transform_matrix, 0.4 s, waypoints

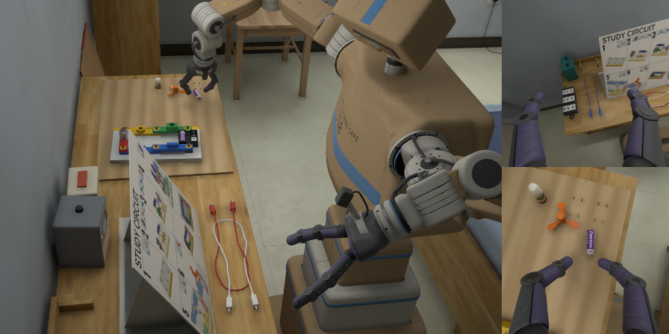R 397 -582 58, 8 -39 -92, -98 -20 0, 39, tips 0 -28 146, 0 28 146. L 324 442 328, 81 -4 -58, -14 -98 -13, 126, tips 0 75 146, 0 -74 147. Base. Camera 532 1069 1016, -15 -78 -60, -99 15 5
right matrix: 0.183 -0.980 0.082 0.397 -0.898 -0.201 -0.391 -0.582 0.400 -0.002 -0.917 0.058; gripper: 0.039; thumb: 0.000 -0.028 0.146; index: 0.000 0.028 0.146
left matrix: 0.567 -0.144 0.811 0.324 -0.185 -0.982 -0.044 0.442 0.802 -0.125 -0.584 0.328; gripper: 0.126; thumb: 0.000 0.075 0.146; index: 0.000 -0.074 0.147
base: 0.000 0.000 0.000

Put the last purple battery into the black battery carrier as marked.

right matrix: 0.188 -0.978 0.086 0.391 -0.896 -0.207 -0.394 -0.605 0.403 -0.003 -0.915 0.046
base: -0.001 0.000 0.000
